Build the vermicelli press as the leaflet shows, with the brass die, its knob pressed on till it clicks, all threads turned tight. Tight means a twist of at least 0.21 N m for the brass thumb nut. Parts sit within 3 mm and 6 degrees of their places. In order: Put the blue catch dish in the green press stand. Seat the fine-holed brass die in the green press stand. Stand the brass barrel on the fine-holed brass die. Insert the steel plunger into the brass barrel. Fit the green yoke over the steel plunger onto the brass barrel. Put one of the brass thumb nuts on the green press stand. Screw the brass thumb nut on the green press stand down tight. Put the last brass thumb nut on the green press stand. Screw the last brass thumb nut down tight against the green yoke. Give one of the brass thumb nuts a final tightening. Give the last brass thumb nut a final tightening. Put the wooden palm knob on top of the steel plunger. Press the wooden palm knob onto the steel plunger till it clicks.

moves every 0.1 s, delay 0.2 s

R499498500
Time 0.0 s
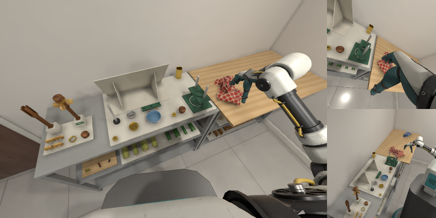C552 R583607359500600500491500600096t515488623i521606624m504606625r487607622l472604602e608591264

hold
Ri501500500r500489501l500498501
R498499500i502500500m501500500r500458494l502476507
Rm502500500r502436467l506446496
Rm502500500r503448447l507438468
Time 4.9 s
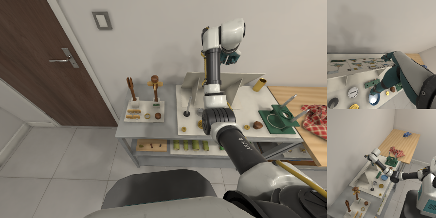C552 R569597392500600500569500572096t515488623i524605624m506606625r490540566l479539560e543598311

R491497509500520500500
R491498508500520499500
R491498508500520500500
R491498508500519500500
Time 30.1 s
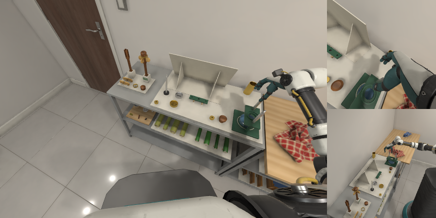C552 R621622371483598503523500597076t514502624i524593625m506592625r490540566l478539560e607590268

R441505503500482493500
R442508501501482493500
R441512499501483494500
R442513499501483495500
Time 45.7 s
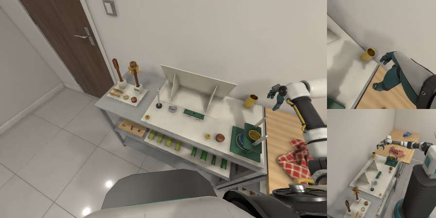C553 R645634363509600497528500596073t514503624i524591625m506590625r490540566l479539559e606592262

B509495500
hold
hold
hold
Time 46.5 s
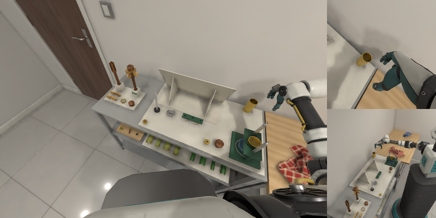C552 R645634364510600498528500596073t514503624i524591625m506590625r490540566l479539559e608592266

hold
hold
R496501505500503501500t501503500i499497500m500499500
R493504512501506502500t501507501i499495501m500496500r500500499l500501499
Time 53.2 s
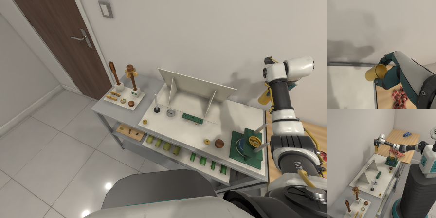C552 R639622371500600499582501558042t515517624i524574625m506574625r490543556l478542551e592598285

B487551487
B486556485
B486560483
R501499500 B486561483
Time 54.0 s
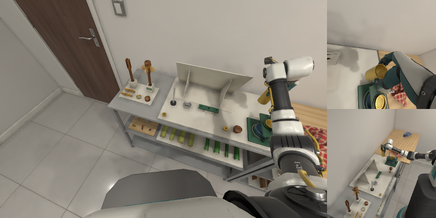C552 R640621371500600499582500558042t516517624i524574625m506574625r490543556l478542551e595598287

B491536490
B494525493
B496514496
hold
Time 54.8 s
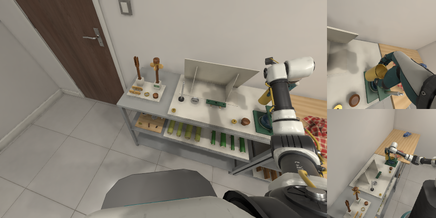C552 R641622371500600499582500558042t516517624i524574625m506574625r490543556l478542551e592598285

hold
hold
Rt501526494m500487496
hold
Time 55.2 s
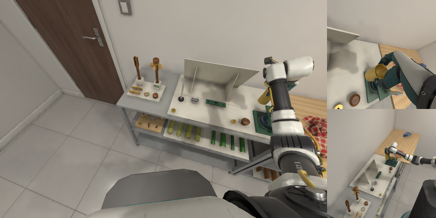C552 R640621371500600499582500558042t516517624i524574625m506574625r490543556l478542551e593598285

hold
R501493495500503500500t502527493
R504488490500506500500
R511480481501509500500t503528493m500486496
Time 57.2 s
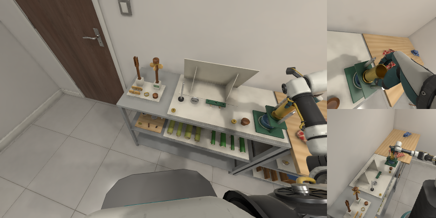C552 R658626353500600500592500539042t515517624i524574625m506574625r490543556l478542551e607591267

R499506499
R499507499
R499505499t502528493i498485497
hold
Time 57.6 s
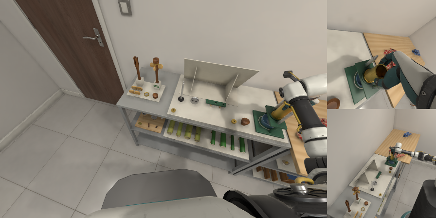C552 R658630353500600501592500539042t515517624i524574625m506574626r490543556l478542551e606593266

hold
Ri498486497
hold
R498497499t501521496i499489498m500490497
Rt500507499i500496499m500496499
Rt500499500i500501500m500501500
Rt500497500i500503500m500503500
Rt500496500i500505500m500505500
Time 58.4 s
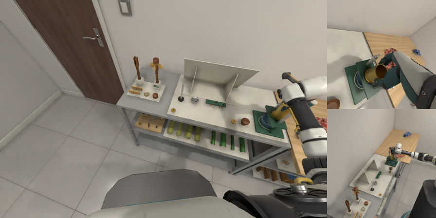C552 R658632353500600501592499539044t515516624i524574625m506574626r490543556l478542551e605594267

Rt500489500i500513500m500513500r500500503l500499504
Rt500492500i500510500m500510500r500499504l500499503
Rt500495500i500506500r500498507l501498506
Rt500500499m501501500r500499504l500499503
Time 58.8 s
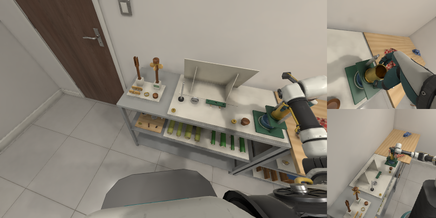C552 R658631353500600501592499539060t515509625i524584626m506584626r490542557l478541553e606594267

Rt500501500r500501504l500500503
R499497499r500500502l500500502
R499490499r500500502
R498480499500501500500
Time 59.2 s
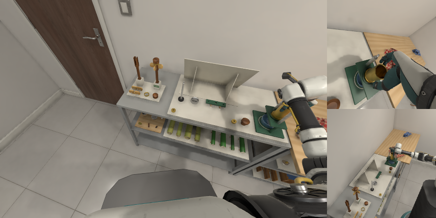C552 R658631353500600501592499539065t515507624i524587626m507587626r490542563l478540557e606594267

R495466500500503500500r500499501l501500501
R489458502500504500500r500499501
R474461508500501500500
R459472513500497500500r500500501
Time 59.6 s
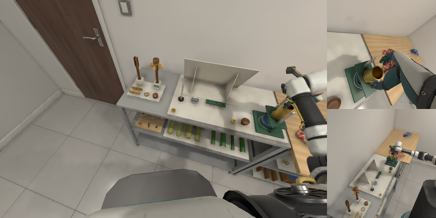C552 R657622353500600501593499536065t515507625i524587626m507587626r490541565l478539559e607591267

R449485517500494500500r500500501
R447494519500492500500
R445500521499492500500
R447502520499492500500
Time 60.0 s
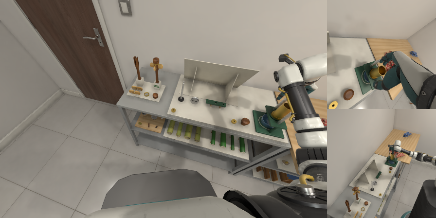C552 R641613359500600501591499540065t515507625i524587626m507587626r490540566l479540559e604593273

R446503521500493500500
R447504520500494500500
R447505521500495500500
R446505521500496500500
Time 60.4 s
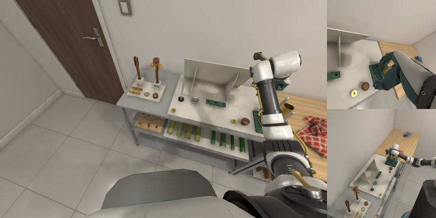C552 R620614368500600501587499550065t515507625i524587626m507587626r490540566l479540559e589604283

R446505521500496500500
R447505521500497500500
R447505521500497500500
R447505521500497500500
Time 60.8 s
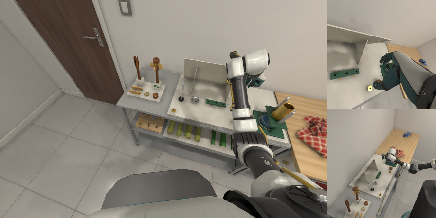C552 R599617377501600501584499555065t515507625i524587626m507587626r490540566l479540559e569610293

R447504520500497500500
R447504520500497500500
R447504520500496500500
R447504520500495500500
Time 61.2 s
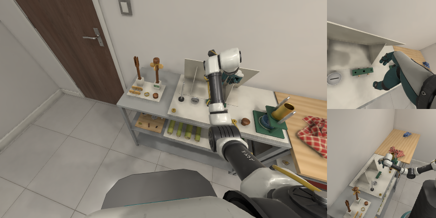C552 R579619386501600500581499558065t515507625i524587626m507587626r490540566l479540559e550610301

R447503520501495500500
R447503519501494500500
R446503519500492500500
R448503518500490500500
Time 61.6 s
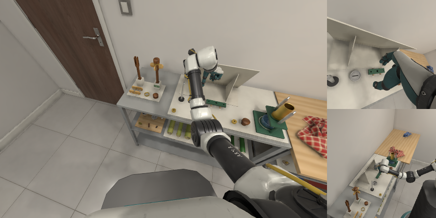C552 R557622395501600500577499563065t515507625i524587626m507587626r490540566l479540559e534606305

R449502517501488500500
R454503514501488501500
R465502510500490501500
R477500506500493500500
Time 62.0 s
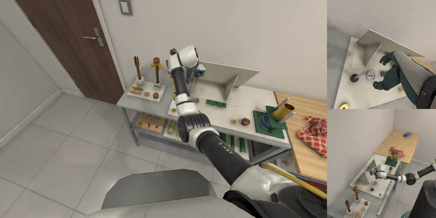C552 R537624402501600500567499574065t515507625i524587626m507587626r490540566l479540559e522601307

R488499502
hold
hold
hold
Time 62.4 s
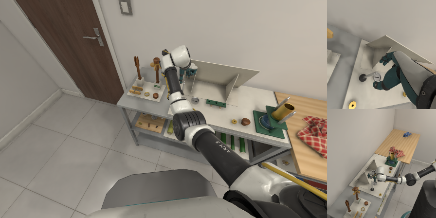C552 R529625405501600500561499579065t515507625i524587626m507587626r490540566l479540559e517598308

hold
R500506499500499501500t500505500i500495500m500494500
R500515498t500511500i500489500m500488500
R500522498t500511500i500489500m500488500
R499523498t500511500i500489500m500494500
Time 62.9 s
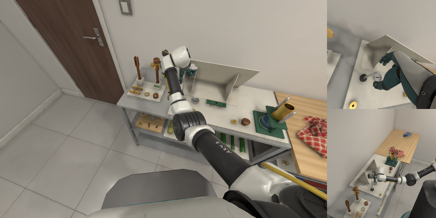C552 R529626405500600500560500580060t515509625i524584626m507584626r490540566l479540559e517598308

R499519499t500503500i500494500m500495500
R499515498t500503500
R499506499i500498499m500497499
Rt500510498i499494499m499494498r500500498l500500499
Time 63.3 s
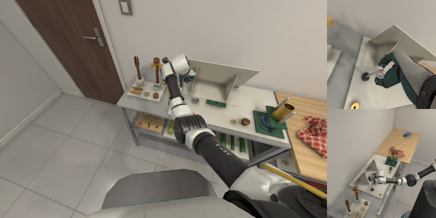C552 R529635405500600500560500580038t515520625i524572626m507574626r490540566l479540559e518601306

Rt500502500i499500500m500499500r500499500l500499500
R499498499i500501500r500500501
Rr500500501
Rt500504500i501496500m500495500
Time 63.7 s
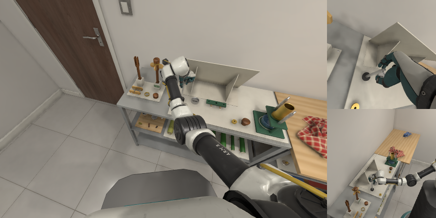C552 R529637405500600500560500580030t515525624i523569625m506570625r490540566l479539559e518601306

Ri500496501
Rt500506500m500494500
Rt500505500i500495500m500495500
Rt500504500i500493500m500495500
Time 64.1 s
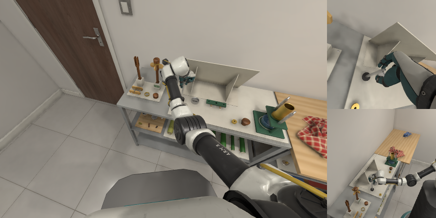C552 R529637405500600500560500580025t515527624i524567626m506566625r490540566l479539559e518601306

Rt500504500i500493500m500494500
Rt500504500i500494500m500494500
Rt500504500i500495500m500495500
Rt500505500
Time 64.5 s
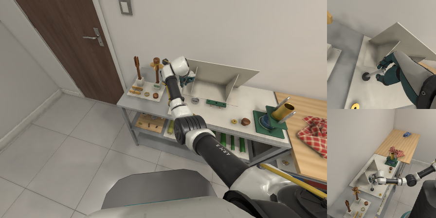C552 R529637405500600500560500580013t515532624i524560626m506560626r490540566l479539559e518601306

Rt500502499i500497499m500498499
Rt500507498i499495498m500496498r500500498l500501499
Rt501509497i499494498m499494498r500500497l501500497
R500494499t501510497m499495498r500500497l501501497
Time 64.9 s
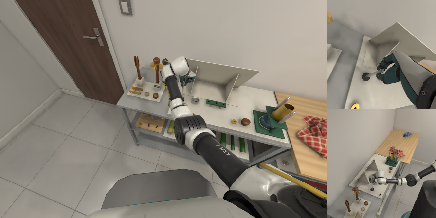C552 R529637405500600500560500580006t515535624i524556626m506556625r490540566l479539559e518601306

R500488499t501511496i499495498r500500497
R507481497500501500500t501511497i499494498m500495498r500500497l501501498
R519477493500502500500t501509497i499495498r500500497l500500498
R534475489500504500500r500500497l500500498
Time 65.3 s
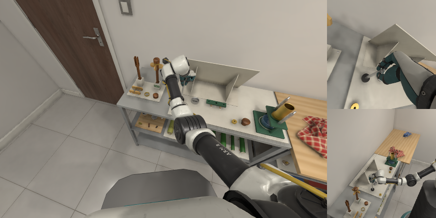C552 R529635405500600500560500580003t516537624i524555625m506555625r490540563l479540556e518601306

R544475486500506500500t500509497r500500497l500500498
R549474485500507500500t500508497l500501498
R549475483500507500500t500508498r500501498l500501498
R549475483500506500500t500507498i499496499m500496498r500501498
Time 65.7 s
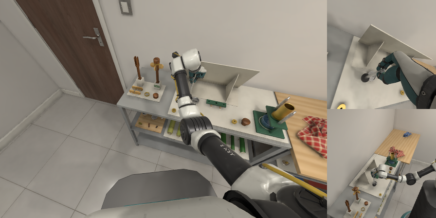C552 R543626401499600500565500576003t516537624i524555625m506555625r490540559l479540553e524603306

R548476483499506500500l500501499
R548476482499506499500t500507498i499497499r499501499
R548476481500506499500t500505498m500497498r499502500
R548476480500506500500t499504499i499498499m500498499l500500501
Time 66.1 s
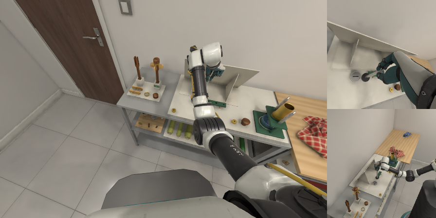C552 R563617394499600500572501570003t516537624i524554625m506555625r490541557l478541552e536605306

R549476480500506500500t499503499r500501502
R548477480500505500500t500505498r500500502l501499502
R548477480500505499500t500507498i499497499m500497498r500500501l501499501
R548477479500505499500
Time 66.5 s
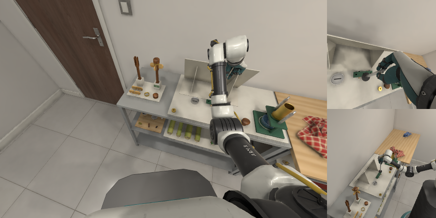C552 R583608386499600500577500564004t515536624i524555625m506555625r490542558l478541552e551605305

R547477478500505500500t500508498i499496499m500495498r500500498l500500499
R548478477500505500500t500509497i499495498l500501498
R548479477500505500500r500501498
R548481476500505500500t500508498i499496499
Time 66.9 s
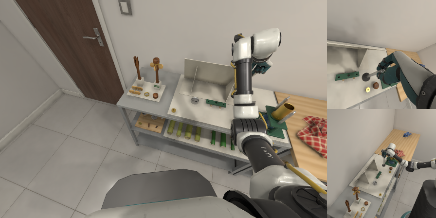C552 R602600378499600500581500558003t515536624i524555625m506555625r490542558l478541553e568602302

R547482476500505500500t500506498i499497499m500496498
R549483476500505499500
R549484475500505499500t500505498i499498499m500497498l500500501
R549488475500505500500t500504499r500499501l501499501
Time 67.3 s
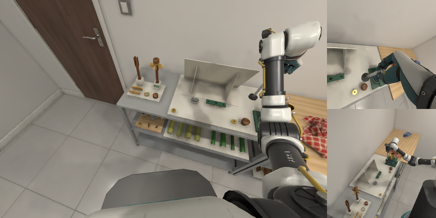C552 R622593369499600500585500552003t515536624i524555625m507555625r490543557l478542551e585596295

R550490475500506500500r500499502l501499502
R549494477500506500500t500507498i499497499m499496498
R547497479500506500500t500509497i499496499r500500499l500501500
R538500484500505500500r500501498l500501499
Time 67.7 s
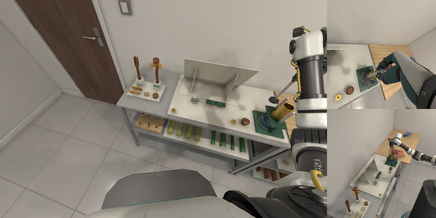C552 R642590359499600500589501546004t515536624i524555625m507555625r490542558l479541553e601587284

R527501489500504499500t500508498l500501498
R515500494500503499500m500495498
hold
Rt500506498m500496498
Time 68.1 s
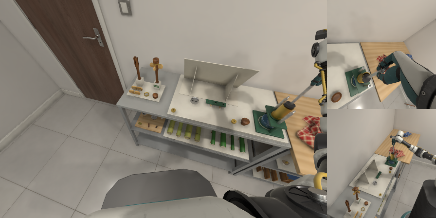C552 R657590354499600500592501540003t515537624i524555626m506555625r490543557l478542552e607581277

Rt500505499i499497499m500497499l500500501
R499498498t500503499i499498499m500498499r500499501l500499502
Rt500502499r500499503
Ri500499499r500499503l501499503
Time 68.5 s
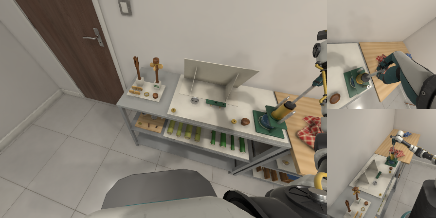C552 R658590353500600500592500539004t515536624i524555626m506555625r490543557l478542552e608580277

Rt500502499m500499499r500499503l501499503
R497498500t500505499i499498500m500498499r500499502
R496498500t501509497i499496499m500496498r499500500l501500500
Rt501512496i498494498m500494497r500501498l500501498
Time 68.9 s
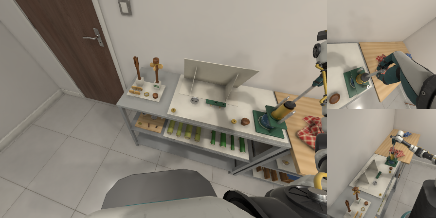C552 R658591353500600500592500539005t515535624i524555625m506555625r490541560l479540555e608580277

Rt501510497
Rt500508498i499495498m500495498r500501497l500500498
Rl500501498
Ri499496498r500501498
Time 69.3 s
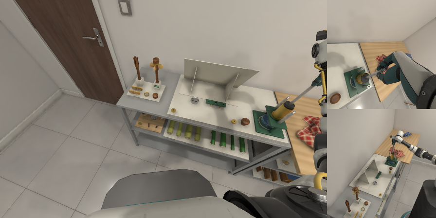C552 R657591354500600500592500539003t515537624i524555625m507555625r490542559l478541554e608581277

R499498499t500507498i499497499m499496498
R501498500t500505498i499498499m499497498
R503498500t500504499m500497499r500499501l501499501
R503498499r500499502
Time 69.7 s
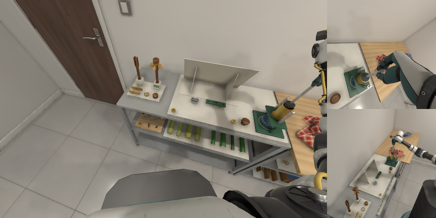C552 R657591354500600500592500539004t515536624i524555625m506555625r490543557l478542552e608581277

R502498499t500507498i499496499m500497499
Rm500496498r499500500
Rt500506498i499497499
Rt500505498m500497498
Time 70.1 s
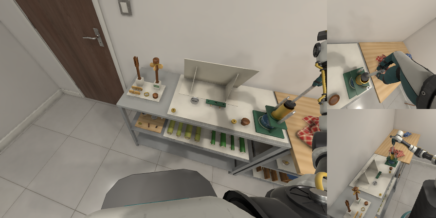C552 R659591354500600500592500539004t515536624i524555625m506555626r490542558l479541553e607581278

Rt500504499
Ri500498500m500498499r500500501l500500501
R497497499t501508498i500497499m499496498
R496497500t501509497i499496499r500501500l500500499
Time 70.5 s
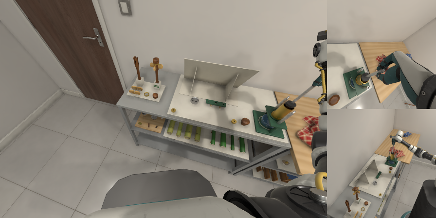C552 R659591354500600500592500539004t515535624i523555625m507555625r490542558l479541553e607581279

Rt501507498i499497499r500501499
Rt500505499m500497499l501500499
Rt500504499
Rr500499501l501500501
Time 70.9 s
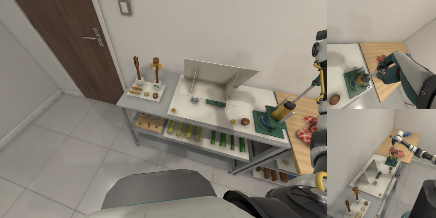C552 R658591354500600500592500539004t516537624i524555626m506555625r490543558l478541552e607581279

Rt500504499i499498499m500498499
R498498498t500502499m500499499r500499502l500499502
R497498496i500499499r500499502l500499503
Rr500499503
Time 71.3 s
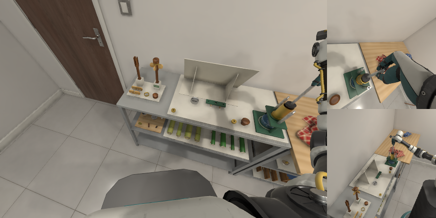C552 R658591354500600500592500539004t515536624i524555626m506555625r490542559l479541553e607581279

R498497497t500505498i500498499m500498499
Rt500509497i499496499m500496498r500500499l501500500
Rt501513496i498494498m500494497r500501497l501501498
Rt501514495i498492497m500493496
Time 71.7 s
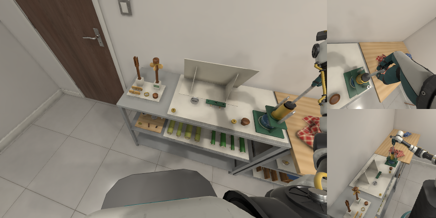C552 R658591354500600500592500539004t515536624i524555625m506555625r490541562l478540556e607581278

Rr500501497l500501498
R500498499t501513496m499493497r500501497l500500498
R502498500t501512496i499493498l500500498
Rl500501498
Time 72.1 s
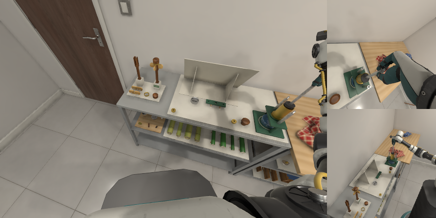C552 R658591354500600500592500539003t515537624i524555625m507555625r490542558l479541553e607581277

Ri498494498m500494497r500501499
Rt500510497i498495498m500495498
Rt500508497i498496498
Rt500507498i499496499m500496499
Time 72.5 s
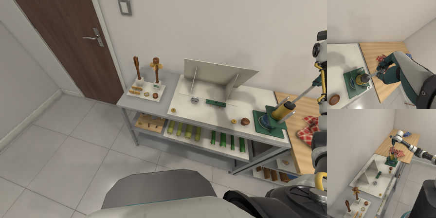C552 R659591354500600500592500539002t515537624i524554625m506555625r490543556l478542551e607581278

R499497499t500506498i499497499
R500497499
R501497499t500505499m500497498
Rt500504499i500498499r500499501l501499501
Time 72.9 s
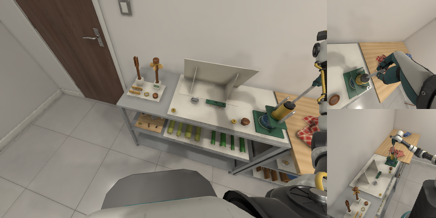C552 R659591354500600500592500539003t515537624i524555626m506555626r490543556l478542551e607581279

Rr500499502l501499502
Rt500504499m501498499r500499503
Rl500500502
Rt499505499
